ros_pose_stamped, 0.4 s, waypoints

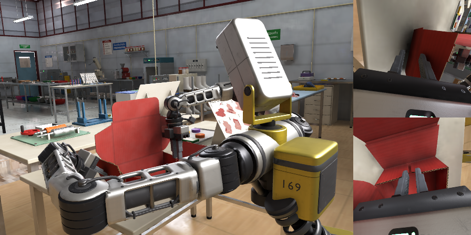R 446 -60 78, -8 1 -100, -100 3 8, 16. L 473 278 77, 23 -75 -62, -2 -64 77, 33. Base. Camera -320 743 432, 68 -71 -18, -73 -68 -3
right_pose: {position: {x: 0.4457, y: -0.0597, z: 0.0781}, orientation: {x: 0.696, y: -0.717, z: -0.035, w: 0.025}}
right_gripper: {position: 0.0163}
left_pose: {position: {x: 0.4729, y: 0.2782, z: 0.0768}, orientation: {x: 0.898, y: 0.040, z: 0.109, w: 0.425}}
left_gripper: {position: 0.0334}
base: {forward: 0.0000, left: 0.0000, turn_left: 0.000}

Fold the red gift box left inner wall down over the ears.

right_pose: {position: {x: 0.4465, y: -0.0615, z: 0.0636}, orientation: {x: 0.696, y: -0.717, z: -0.033, w: 0.030}}
right_gripper: {position: 0.0193}
left_pose: {position: {x: 0.4724, y: 0.2229, z: 0.0958}, orientation: {x: 0.889, y: 0.049, z: 0.123, w: 0.438}}
base: {forward: 0.0001, left: 0.0000, turn_left: 0.000}
